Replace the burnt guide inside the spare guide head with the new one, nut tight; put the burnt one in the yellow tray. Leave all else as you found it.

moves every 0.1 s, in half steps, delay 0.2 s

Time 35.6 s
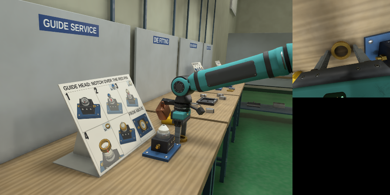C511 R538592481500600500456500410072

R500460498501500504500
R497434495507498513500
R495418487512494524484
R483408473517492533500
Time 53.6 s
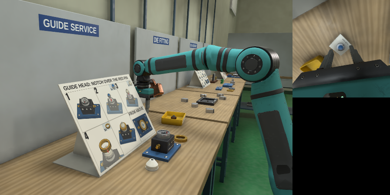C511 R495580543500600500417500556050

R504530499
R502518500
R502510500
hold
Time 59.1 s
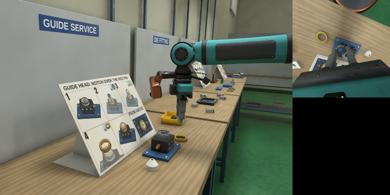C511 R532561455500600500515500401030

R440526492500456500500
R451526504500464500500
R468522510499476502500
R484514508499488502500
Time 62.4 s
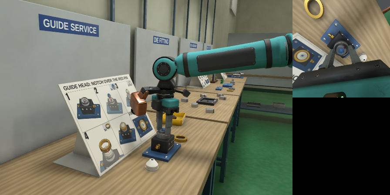C511 R517573451500600500552500414044

R494454477493514514500
R488464460487520524512
R480476443485526533500
R477490434486528534500
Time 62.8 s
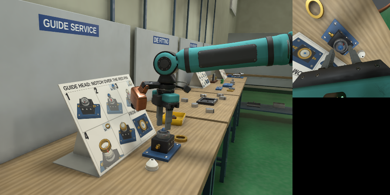C511 R516568449497600498549500413044

R474502428486528536500
R474510428488528536500
R474518430489528538500
R477524432491528537500
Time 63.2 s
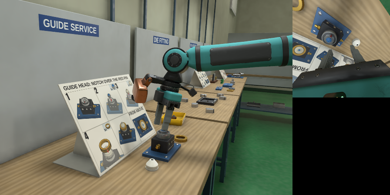C511 R513565440480598493536500407056

R477530434491528539500
R479538439493528539500
R480546445495528538500
R485550458497526536500
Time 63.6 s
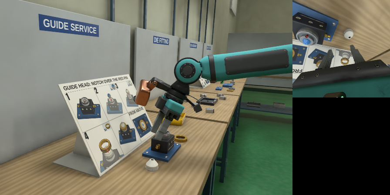C511 R508569427455589493517500401056

R493546471499522529500
R498536484499516521500
R500520492501508512500
hold
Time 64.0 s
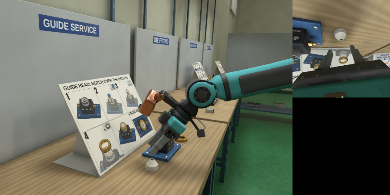C511 R505578419437578499501500400056

hold
hold
hold
hold
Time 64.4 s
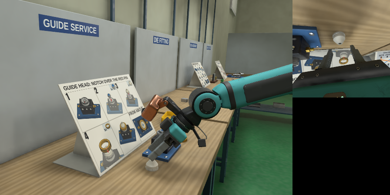C511 R504580418433574502497500400056

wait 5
R502520500500500500496
R502540500
R502550500
R502540500
R502524500
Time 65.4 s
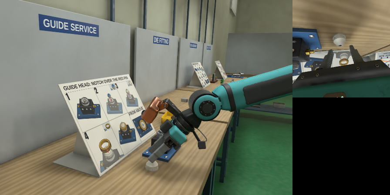C511 R504583418433574502497500400052

hold
R501502498
hold
R501498498500500500476
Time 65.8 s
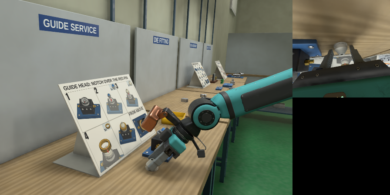C511 R504589419433574502497500400052

R502498500
hold
hold
hold
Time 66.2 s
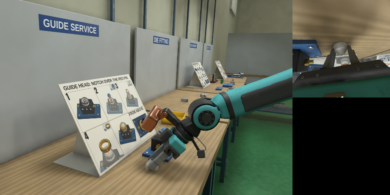C511 R504589418433574502497500400038

hold
R502476500500502500500
R503452503500506500500
R507422519500510500500
R514406538500516500500
R521400561500520502500
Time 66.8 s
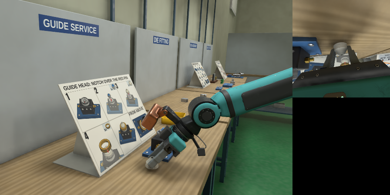C511 R504586419433574503496500400038

R528408580500520502500
R535428597500522500500
R537444608500522500500
R538468610502522500500
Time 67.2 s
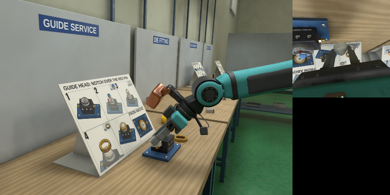C511 R507570428433574509486500401038

R535490600502518500500
R524514572502514500500
R514528540
R505526513502504500500
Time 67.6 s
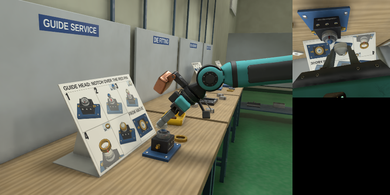C511 R514563446435574517474499403038

hold
R502504500
hold
hold
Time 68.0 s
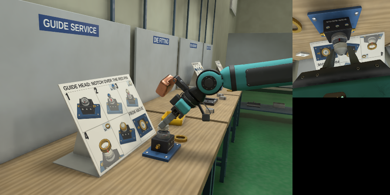C511 R515567451436574520471500404038

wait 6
R501500498
R501504498
R503508497
R501512498
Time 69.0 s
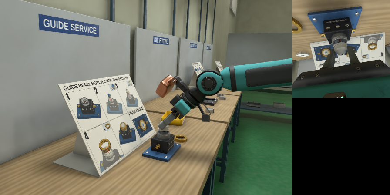C511 R515568451436574520471500404038

R501512498
R501512498
R502508500
R502504500
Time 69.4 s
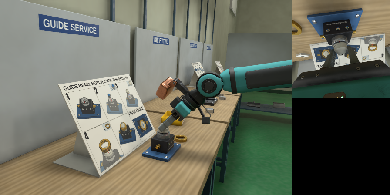C511 R515570451436574520471500404038

hold
hold
R501500498500500500514
hold
hold
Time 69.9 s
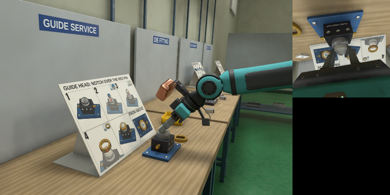C511 R515571451436574520471500404038

hold
R502488500
R502472500
R502456501500502498500
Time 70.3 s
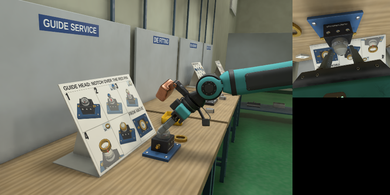C511 R515571451436574520471500404052

R508446506498502492500
R520450522494504485500
R536460545491506473500
R551478565487508466526
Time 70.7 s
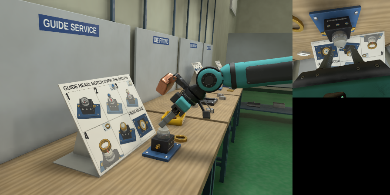C511 R516565452437575520470500405052

R560498576488508462500
R563518579486508460500
R563532577486508460500
R557548572485510458500
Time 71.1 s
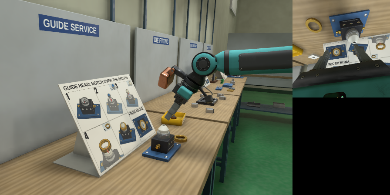C511 R524561463455588516466499406078

R553560565486510460500
R544574553484510461500
R535582543484508461500
R526580529485506465500
